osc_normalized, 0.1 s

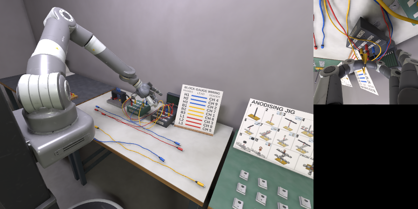R 672 16 143, 47 -49 -73, 78 62 9, 5, tips 0 -17 159, 30 93 177, 0 11 161, -30 94 177. Camera -100 -551 667, 70 52 -49, 61 -79 4

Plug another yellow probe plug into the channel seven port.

[0.003, -0.005, 0.003, -0.018, -0.020, 0.003, 1.00, 0.000, 0.000, 0.000, 0.000, 0.000, 0.000, 0.000, 0.000, 0.000, 0.000, 0.000, 0.000]
